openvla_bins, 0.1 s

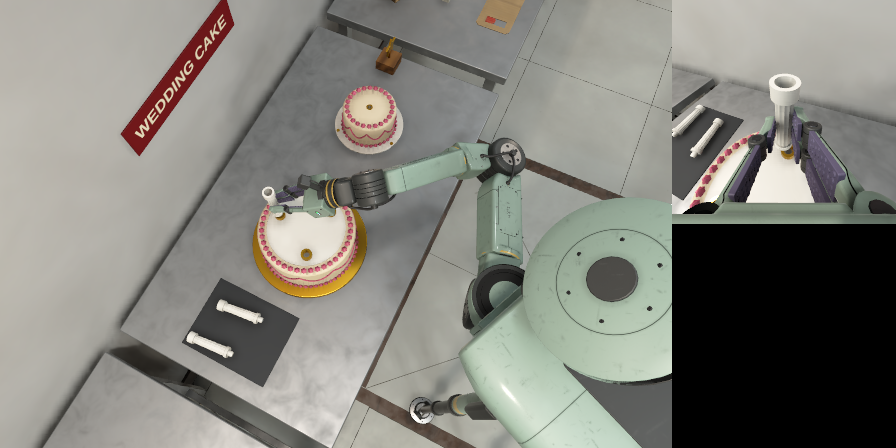R -135 -50 1190, -84 11 53, 11 -93 36, 19. Base. Camera 2097, -4 -36 -93

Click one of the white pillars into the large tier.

128 128 128 129 126 128 0 128 128 128
